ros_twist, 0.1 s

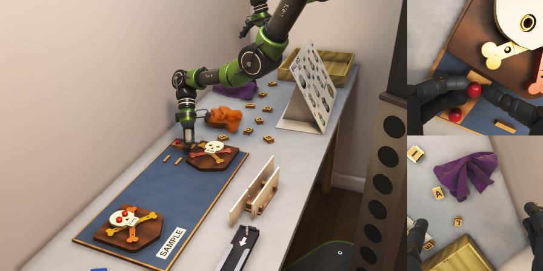R 737 -134 239, 31 4 -95, 94 12 31, 126, tips 0 -75 146, 12 74 147, -12 74 147. L 485 389 25, -4 3 -100, -84 54 5, 17, tips 0 18 129, 12 -16 130, -12 -16 130. Base. Camera -636 1065 815, 72 -48 -50, -57 -82 -4

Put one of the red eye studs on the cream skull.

right_twist: {linear: {x: -0.003, y: -0.003, z: 0.002}, angular: {x: 0.00, y: 0.00, z: 0.00}}
right_gripper: {position: 0.126}
right_thumb: {thumb_x: 0.000, thumb_y: 0.000, thumb_z: 0.000}
right_index: {index_x: 0.000, index_y: 0.000, index_z: 0.000}
right_middle: {middle_x: 0.000, middle_y: 0.000, middle_z: 0.000}
left_twist: {linear: {x: 0.000, y: 0.000, z: 0.000}, angular: {x: 0.00, y: 0.00, z: 0.00}}
left_gripper: {position: 0.009}
left_thumb: {thumb_x: 0.000, thumb_y: -0.026, thumb_z: -0.001}
left_index: {index_x: 0.000, index_y: 0.022, index_z: -0.001}
left_middle: {middle_x: 0.000, middle_y: 0.026, middle_z: -0.001}
cmd_vel: {linear: {x: 0.000, y: 0.000}, angular: {z: 0.00}}
